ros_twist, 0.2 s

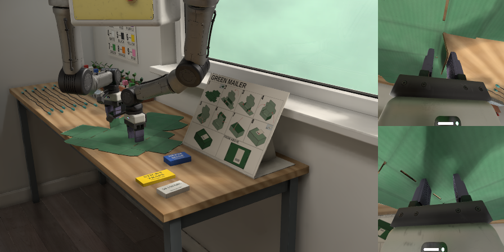R 277 138 795, 0 0 -100, 62 78 0, 50. L 411 309 838, 0 0 -100, 18 98 0, 30. Base. Camera -1323 -676 1421, 89 32 -31, 33 -94 -3

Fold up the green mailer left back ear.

right_twist: {linear: {x: 0.000, y: 0.000, z: 0.000}, angular: {x: 0.00, y: 0.00, z: 0.00}}
right_gripper: {position: 0.050}
left_twist: {linear: {x: 0.000, y: 0.000, z: -0.008}, angular: {x: 0.00, y: 0.00, z: 0.00}}
left_gripper: {position: 0.030}
cmd_vel: {linear: {x: 0.000, y: 0.000}, angular: {z: 0.00}}
